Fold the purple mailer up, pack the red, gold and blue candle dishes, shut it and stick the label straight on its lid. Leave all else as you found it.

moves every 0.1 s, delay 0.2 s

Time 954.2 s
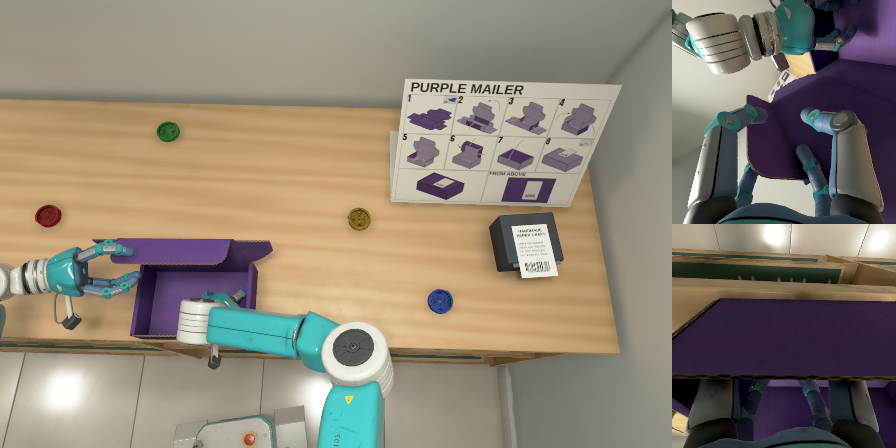C570 R443750292500597525429482568043t500471623i529500623m500528623r472500623e508674259 L409702303596521520486594467055t500533623i533500623m500465624r469500623e345699222

L500529496490499498500m500514496r489500500
Rt500488503 L501530501483497497500r494500500
L501524503484497498500r498500500
Rt500489503 L500514503491498499500r499500500
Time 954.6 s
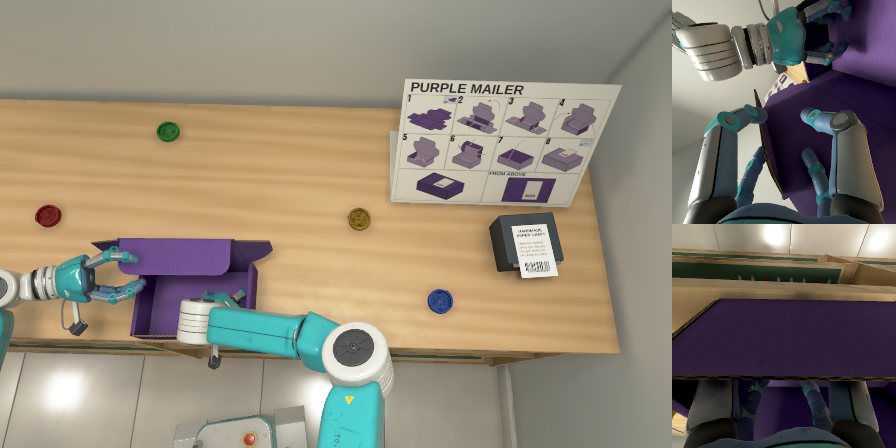C570 R443750292499597525429482568044t500471623i529500623m500528623r472500623e508674259 L409712302596520519490589455054t500533623i533500623m500466623r460500623e347701220

Ri510500503 L482497498495499499500r505500500
Rt500490503 L454480491494498499500t500501500i502500500m500505499r506500500
Ri509500503 L442482490484495503500t500502500i503500500m500499500r504500500
Rt500491503 L449498496471491510500t500500499i501500500m500496502r504500500
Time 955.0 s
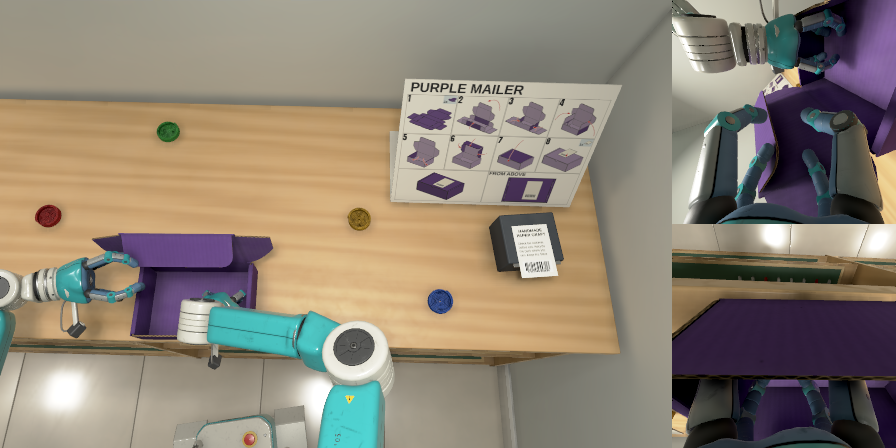C570 R443750292499597525429482568044t500471623i529500623m500528623r472500623e508674259 L400711301596521519493584447044t500534623i533500623m500476621r462500623e342701218

L466510502468489514500t500503500i503500500m500488503r500500499e471486503
Rt500492502 L481514504472489515500t500500499i499500500m500491502r502500500
Ri509500502 L489515503475489514500t500504500i503500500m500490501r497500500
L491515503476489514500t500501500i501500500m500496500r499500500
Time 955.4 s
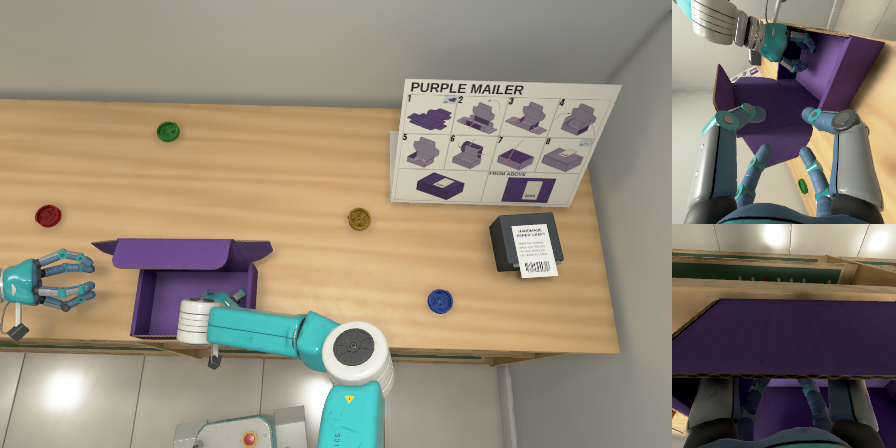C570 R443750292500597525429482568044t500471623i529500624m500528623r472500623e508674259 L383716301585549519491549413055t500535623i535500623m500467623r465500623e330697218

Rt500493502 L496525505479486520500t500507500i507500500m500491500r493500500
L504539508483481530500
L510538514491483532500
Rt500494502i508500502 L512524523500490527500
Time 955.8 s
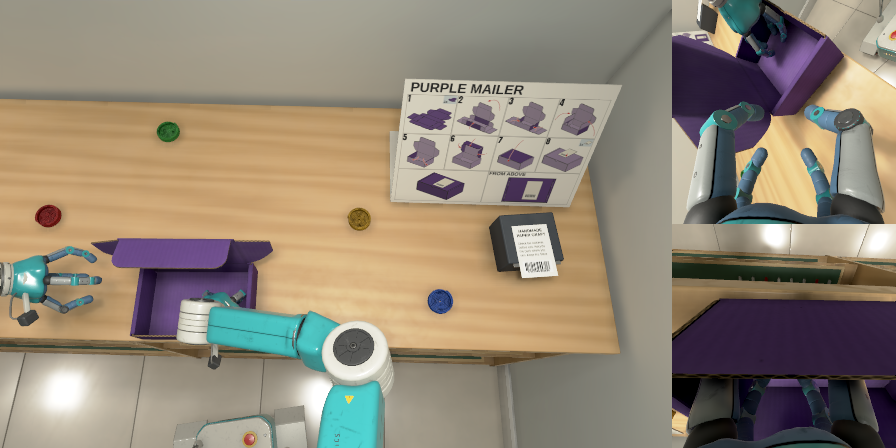C570 R443750292500597525429482568044t500471623i529500623m500528623r472500623e508674259 L381728303563576517500522402068t500541623i540500623m500460623r460500623e330692223

L517505520503495518500
Rt500494502 L524487506502498508500
L523482487
Rt500495502 L516485470
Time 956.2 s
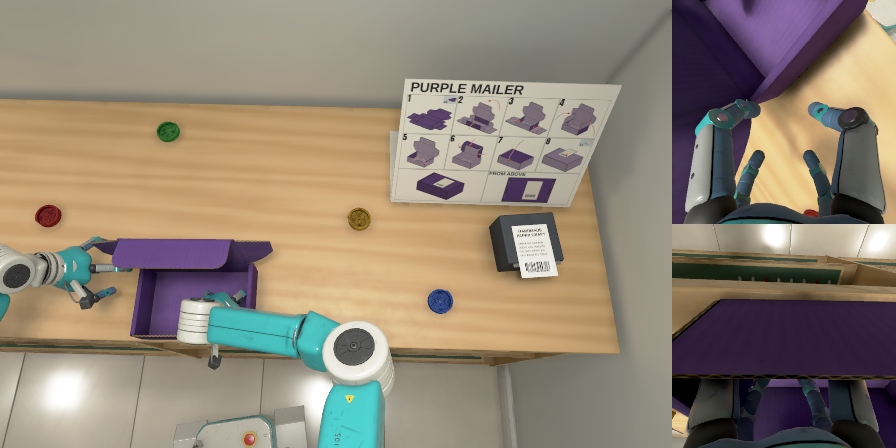C570 R443750291500597524429482568043t500471623i529500623m500528623r472500623e508674259 L390731309537590523503524403072t500543623i542500623m500458623r458500623e339687231

Ri507500502 L515490463
L523490465
L532490474
Rt500495501 L538490485m500504500
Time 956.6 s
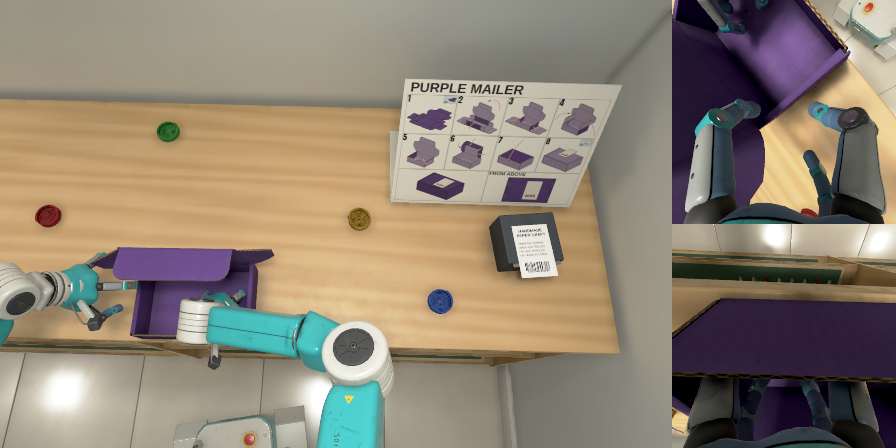C570 R443750291500597524429483568043t500472623i529500623m500528623r472500623e508674259 L395727296537590524504524403075t500543623i542500623m500454623r458500623e335693225

L539491496m500505500
L536494506m500505500
Ri506500502 L519497501
Rt500496502 L496500484
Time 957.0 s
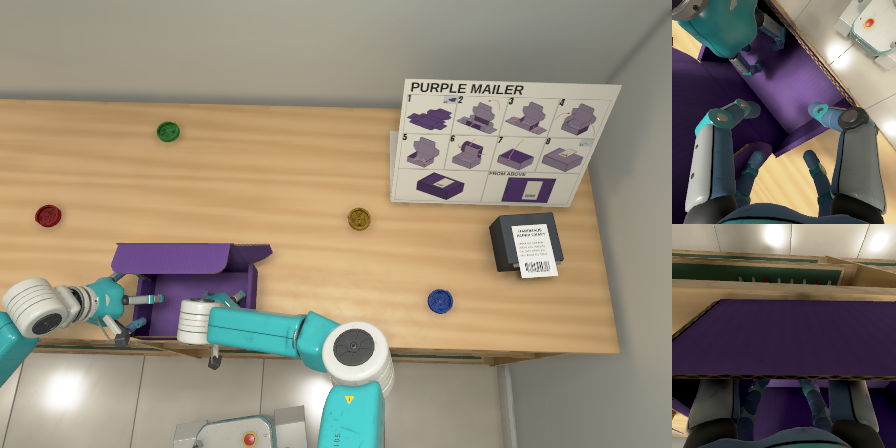C570 R443750291500597524429483568043t500472623i529500623m500528623r472500623e508674259 L410724293537590523504524403071t500543623i542500623m500459623r458500623e344693228

L486501479
L492500489m500499500
hold
Ri505500502 Lm500498500
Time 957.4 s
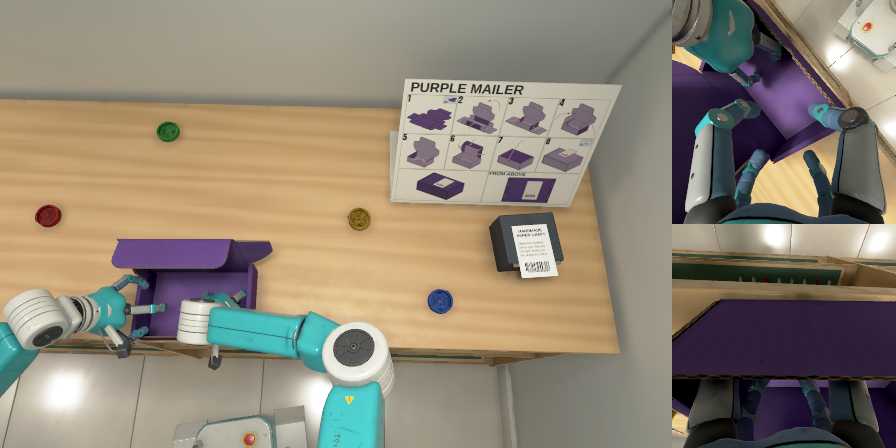C570 R443750291500597524429483568043t500472623i529500623m500528623r472500623e508674259 L408725287537590523504524403070t500543623i542500623m500460623r458500623e340696224

Rt500496501
Lm500497500
hold
L501499501
hold
Ri504500502 L501499501m500497500
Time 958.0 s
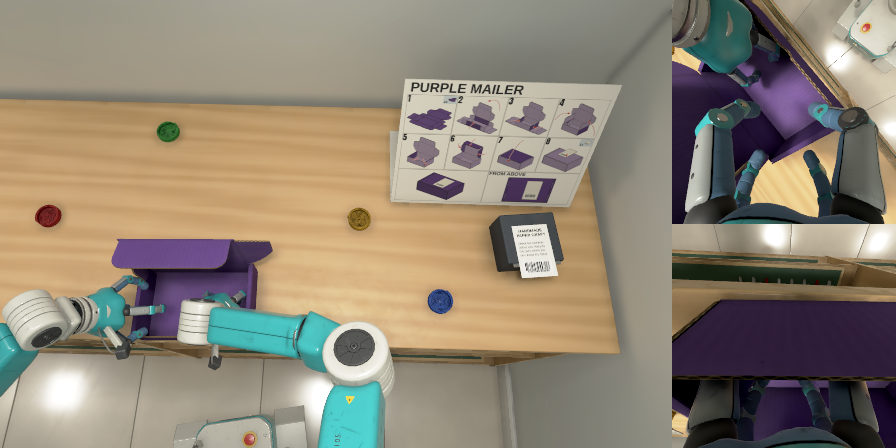C570 R443750291500597524429483568043t500472623i529500623m500528623r472500623e508674259 L408725288537590523504524403071t500543623i542500623m500459623r458500623e341696224

hold
hold
L502500503502509509500t500496500i497500500m500503500r504500500
L504501506503518517500t500492499i489500498m500511498r511500498
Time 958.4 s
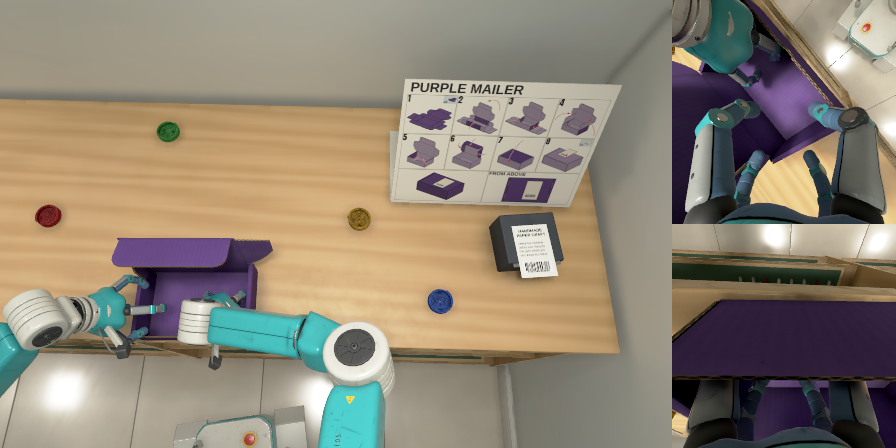C570 R443750291499597524429482568043t500472623i529500623m500528623r472500623e508674259 L408725288537590523504524403072t500543623i542500623m500458623r458500623e341696224

Rt500497502 L507502507504522520500t500482496i473500493m500527493r526500493
L508504505504523520500t500478494i468500489m500532489r531500489
L508506502504524520500t500472489i464500481m500536482r536500482
Ri504500502 L509508500505526519500t500477490i473500485m500527485r528500485
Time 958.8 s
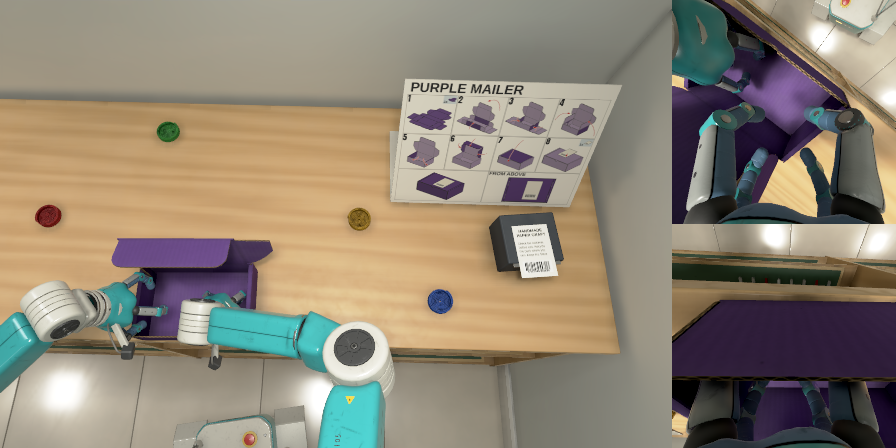C570 R443750291499597524429483568043t500472623i529500623m500528623r472500623e508674259 L410726290521596521472526407043t500530621i526500620m500474620r474500620e346687233

L510512499504524517500t500486495i486500494m500515494r515500494
L510517499503520513500t500516510i520500512m500481512r480500512
L506526498502512507500i521500511m500480511r479500511
L503534498t500516507i520500509m500481508r480500508
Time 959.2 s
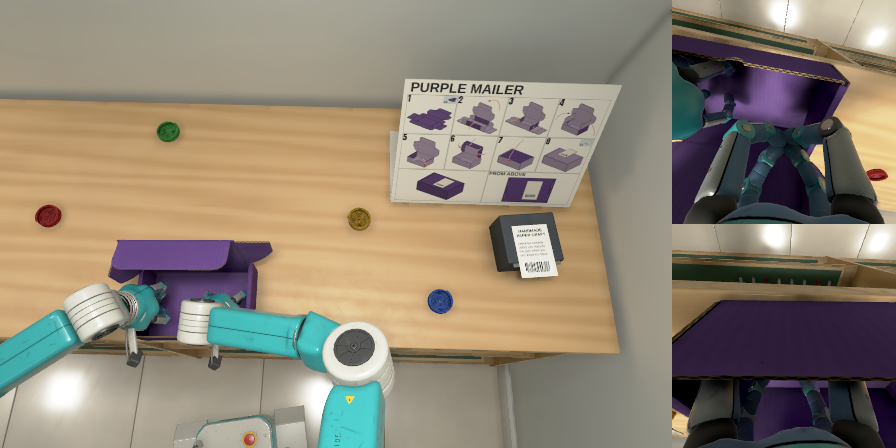C570 R443750291500597524429483568042t500472623i529500623m500528623r472500623e508674259 L414731290502597523435519426003t500509614i506500613m500493613r494500613e354682236

L501539499t500508502i511500503m500489503r489500503
R502505498t500493501i507500502m500503500r497500500 L501538501500500500500
R499481497 L500528501i503500500
R498456496500502502500t500491501i509500502m500503500r497500500 L500516500r499500500
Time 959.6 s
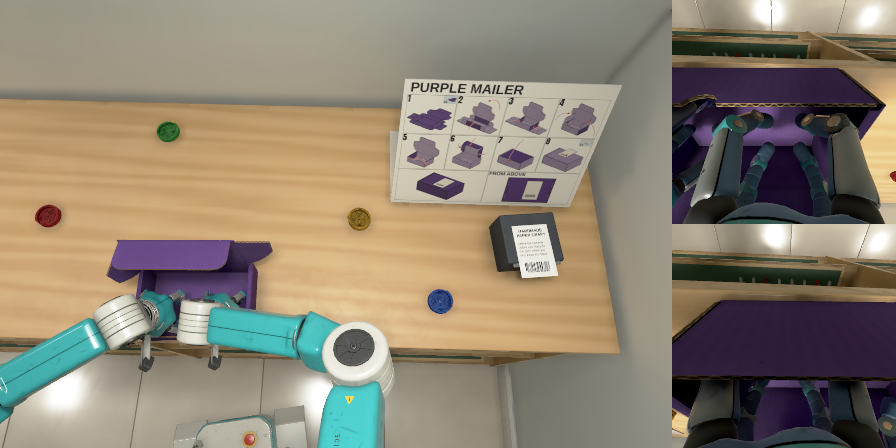C570 R443750291500597524429483568043t500472623i529500623m500529623r471500623e508674259 L415748289500597524430517431041t500527623i527500623m500473623r473500623e358688233

R509449499499513511500t500496499i505500499m500505500r495500500 L500507498
R528463501496526519500t500499499i501500498 Lt500501501
R545479504494534525500t500497499i503500498m500507500r493500500e567496474
R553490507493537527500i502500499m500505500r495500500 Li503500502
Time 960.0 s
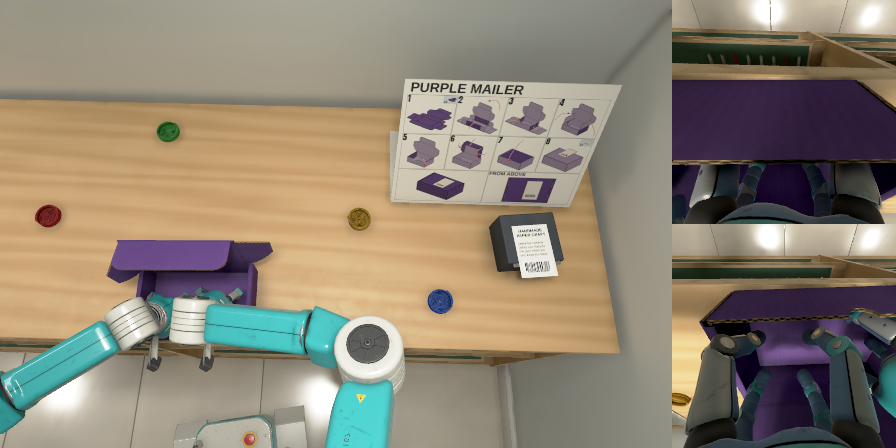C570 R448733290490597523447475581056t500464623i536500624m500533623r467500623e521668258 L415751290500597524429517431041t500526622i526500622m500472623r472500623e359688233

R556501514492533523500t500493500i506500500m500508500r492500500 Lt500503502
R550510524493524518500i505500500 Li504500502
R530513540496513510500r496500500
R506508548m500502500 Lt500504502i505500502
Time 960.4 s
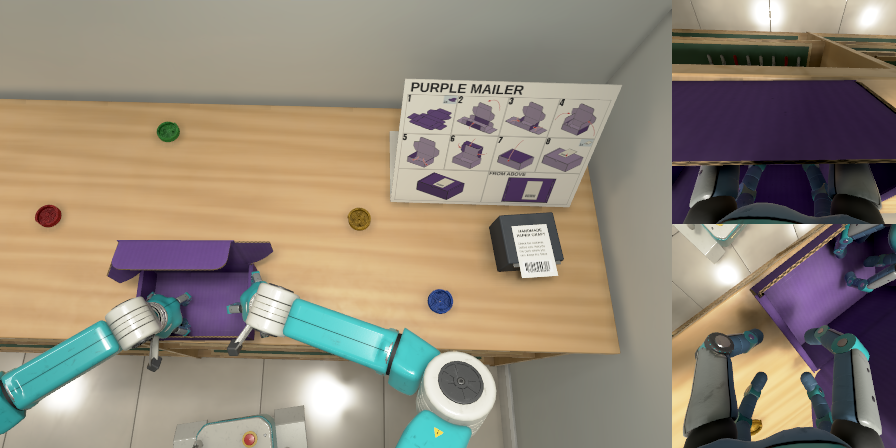C570 R468731295470592523495474596066t500460623i539500623m500540623r460500623e545668243 L415751290499597524429517431041t500526622i526500622m500472623r472500623e359688233

R485495531
R476484505 Li506500503
R480483480 Lt500505503
R486487466
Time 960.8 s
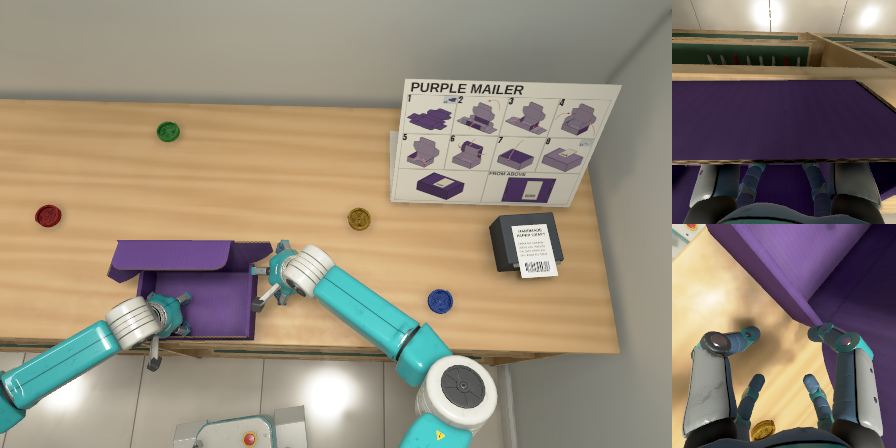C570 R469732309466591523503477597071t500458623i542500623m500542623r458500623e538669249 L415751290500597524429516431041t500526622i526500622m500472623r472500623e359688233

R483490462500500500500e507497496 Li507500503
R475490466 Lt500506502i508500503
R467490477m500497500
R461490489m500495500 L499508499i508500502
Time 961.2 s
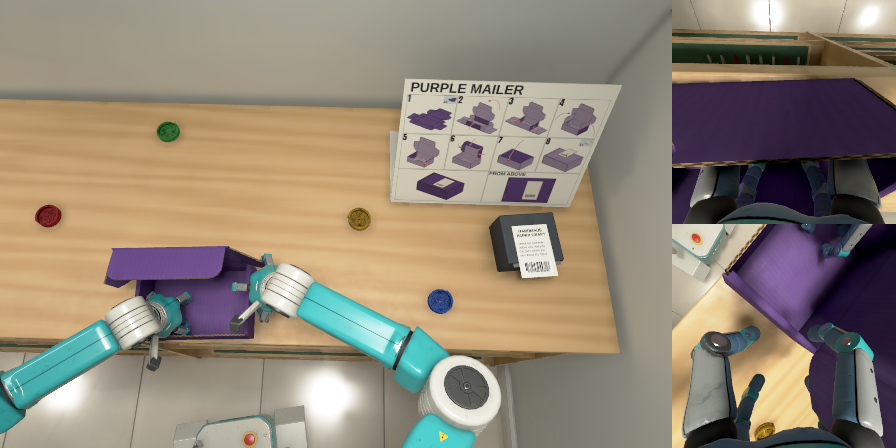C570 R461727296466591524504476597075t500458623i542500623m500546623r458500623e540668247 L415751290499597524429516431041t500527623i526500623m500472623r472500623e359688233

R462492501 Li509500502
R470496506m500496499 Lt500507502
R491499494
R510501480 Lt500507502i510500502
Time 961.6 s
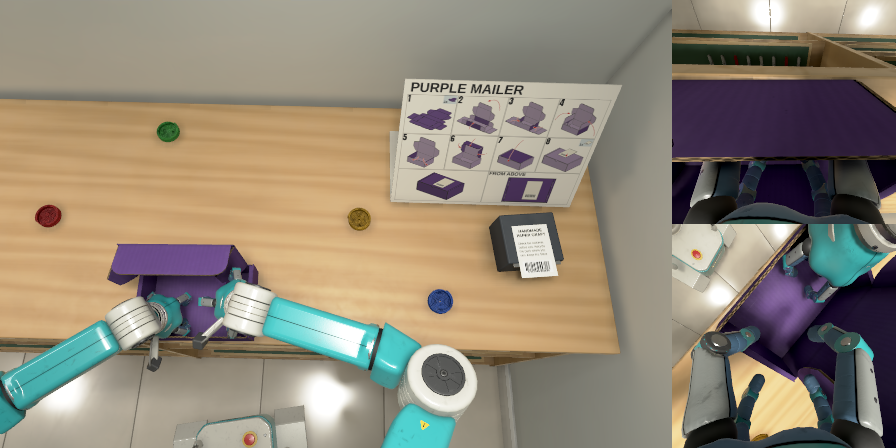C570 R447724293466591524504476597070t500458623i542500623m500541623r458500623e530671253 L415751290500597524429517431041t500527623i526500623m500472623r472500623e359688233

R513500483
R505499494m500501500 Lt500508502
Rm500502501 Li510500503
Li511500503
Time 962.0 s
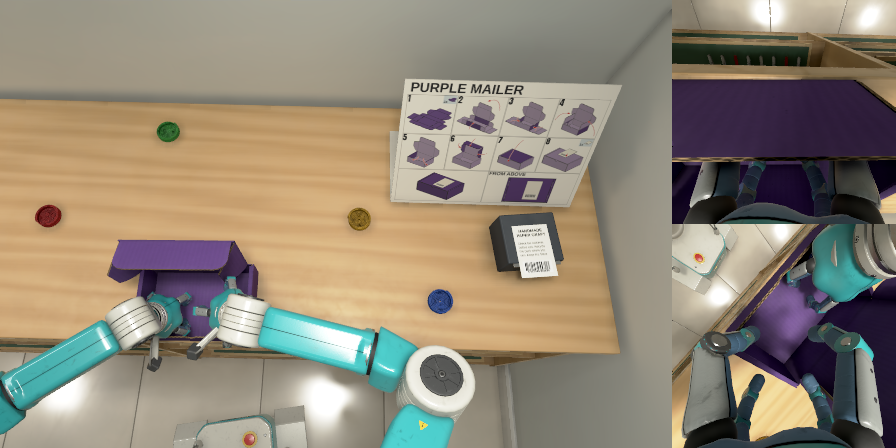C570 R449724287466591524504476597069t500458623i542500623m500540622r458500623e534671250 L415751290499597524429516431042t500527623i527500623m500472623r472500623e359688233

Rm500502501 Lt500508502
R501498498498500500500 L499503499
R502489488494500500500 L499485499t500509502e492495504
R504483476492497500500m500501500 L500465498500501500500i511500503e487488508
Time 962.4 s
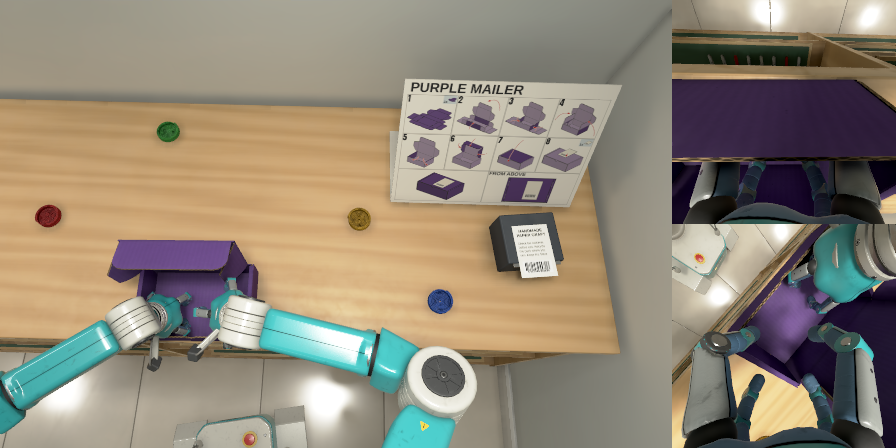C570 R448724287466591523504477597071t500458623i542500623m500542623r458500623e534671250 L415751290500597524429517431042t500527623i527500623m500472623r472500623e359688233

R508494465500491504500 L500452499501501500500t500498500i500500499e487484510
R511507463508487508500 L500451497t500494499i493500498
R509508476507491506500 L497452493t500494499i492500498
R503502492 L491457486500499497500t500496499
